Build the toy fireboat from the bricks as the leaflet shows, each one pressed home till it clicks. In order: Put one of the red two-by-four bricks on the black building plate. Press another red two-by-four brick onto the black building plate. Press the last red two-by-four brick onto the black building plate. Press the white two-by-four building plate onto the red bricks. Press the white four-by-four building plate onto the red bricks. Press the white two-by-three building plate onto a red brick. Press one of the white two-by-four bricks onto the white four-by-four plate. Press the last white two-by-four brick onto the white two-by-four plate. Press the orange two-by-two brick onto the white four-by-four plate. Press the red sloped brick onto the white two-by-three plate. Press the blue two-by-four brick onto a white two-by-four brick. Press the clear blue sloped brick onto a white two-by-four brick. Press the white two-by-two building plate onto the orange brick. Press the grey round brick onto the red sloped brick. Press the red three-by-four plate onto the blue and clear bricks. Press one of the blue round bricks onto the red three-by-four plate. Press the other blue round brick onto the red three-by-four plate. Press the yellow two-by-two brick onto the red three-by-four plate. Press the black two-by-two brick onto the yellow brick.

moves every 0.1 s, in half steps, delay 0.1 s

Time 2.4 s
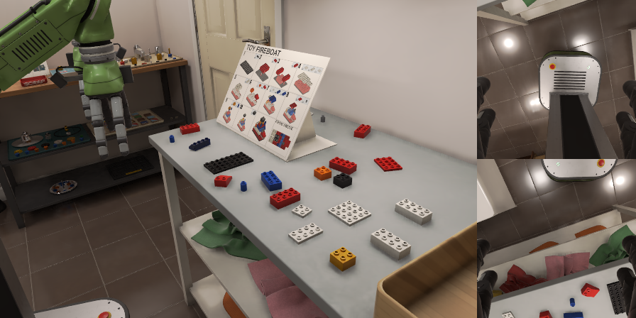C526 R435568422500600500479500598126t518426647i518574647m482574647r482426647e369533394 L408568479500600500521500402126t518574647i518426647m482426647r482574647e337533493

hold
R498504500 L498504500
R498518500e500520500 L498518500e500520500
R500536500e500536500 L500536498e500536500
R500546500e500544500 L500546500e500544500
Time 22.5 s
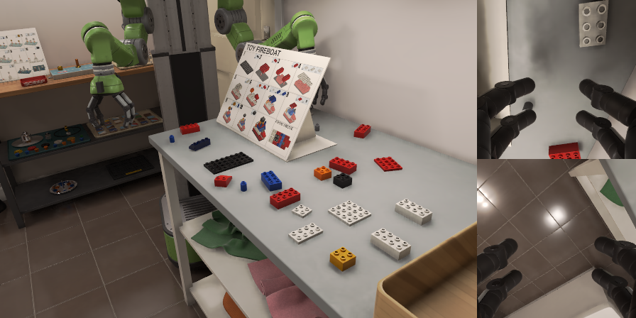C526 R396596523499600491599500489076t518454646i518546646m482546646r482454646e400556603 L558601555511598486579500562043t518530647i518471646m482471646r482529646e510568622

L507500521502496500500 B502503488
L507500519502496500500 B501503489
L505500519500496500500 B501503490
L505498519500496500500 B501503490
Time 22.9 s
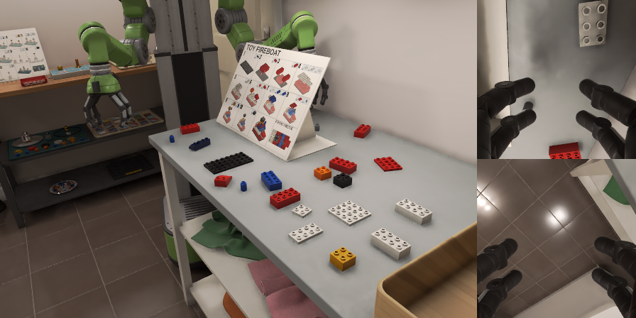C526 R393596525498600491599500485076t518454646i518546646m482546646r482454646e400556604 L558601555511599486579500562043t518530647i518471646m482471646r482529646e510568621

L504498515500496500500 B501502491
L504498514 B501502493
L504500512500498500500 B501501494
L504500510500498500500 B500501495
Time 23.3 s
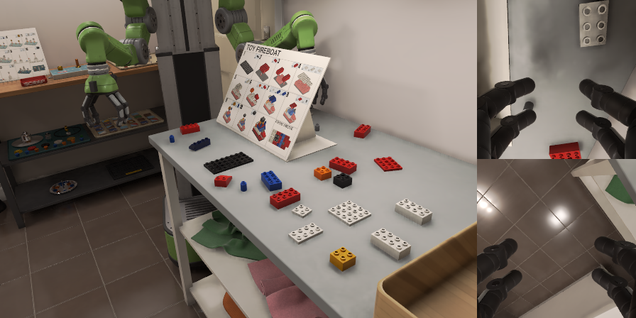C526 R391596526498600491599500483076t518454646i518546646m482546646r482454646e400556605 L558601555510598486579500562043t518530647i518471646m482471646r482529646e510569621

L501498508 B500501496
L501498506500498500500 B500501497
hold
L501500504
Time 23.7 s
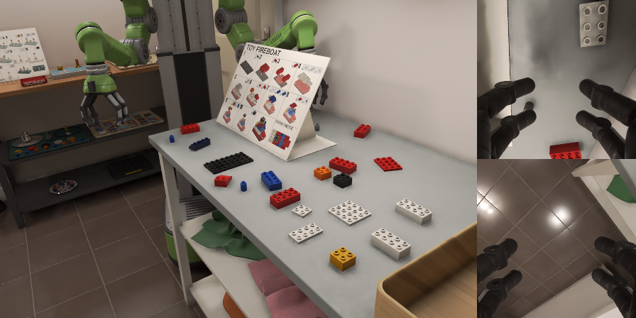C526 R390596527498600492598500481076t518454646i518546646m482546646r482454646e399556606 L558601555510598486579500562043t518530647i518471646m482471646r482529646e510569621

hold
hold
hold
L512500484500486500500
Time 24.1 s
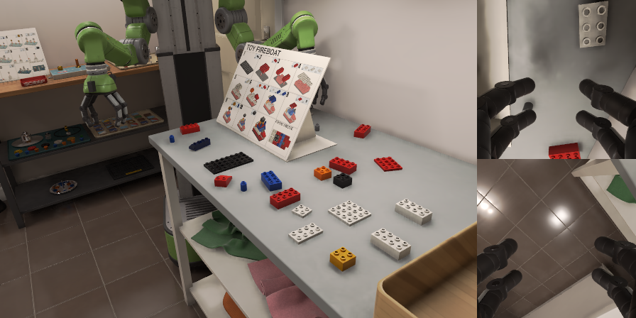C526 R390596527498600492598500481076t518454646i518546646m482546646r482454646e400556606 L558601555510599486579500562043t518530647i518471646m482471646r482529646e510569621

L525500466500472502500
L535500452502462502500
L542502443502454502500
L543502442500450502500
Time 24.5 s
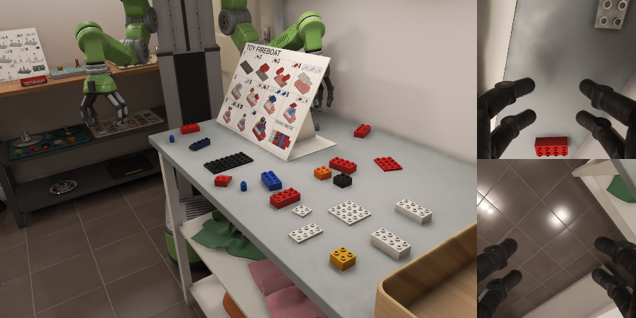C526 R390596527498600491598500481076t518454646i518546646m482546646r482454646e399556606 L564602547512599491562500578043t518530647i518471646m482471646r482529646e514567614

L542500447500448502500
L539500449500448502500
L537500452498448500500
L536500458498450500500
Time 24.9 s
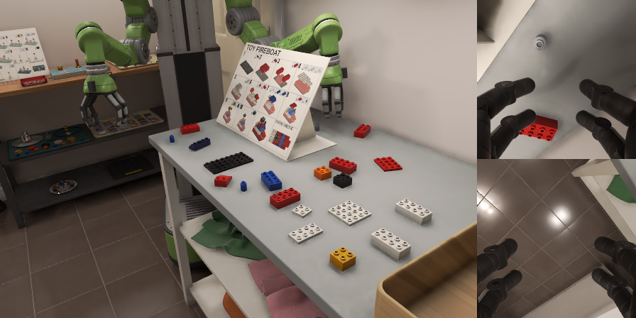C526 R390596527498600491598500481076t518454646i518546646m482546646r482454646e400556606 L574602535512599497527500596043t518530647i518471646m482471646r482529646e523562599

L536500460498450502500
L535502464498450502500
L531502469498448502500
L528502473498448502500
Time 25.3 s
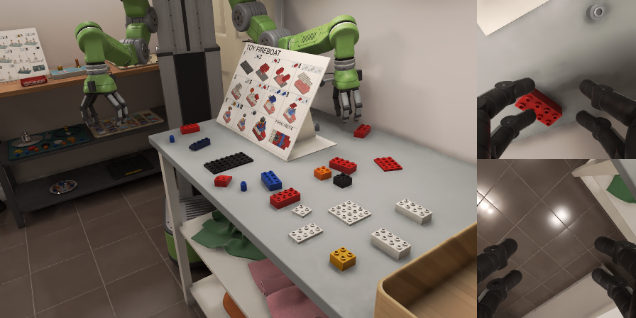C526 R390596527498600491598500481076t518454646i518546646m482546646r482454646e399556606 L582603526511599502489499599043t518530647i518471646m482471646r482529646e531555589

L527502478498448500500
L525504482496450501500
L522504486496450503500
L517502491496452503500
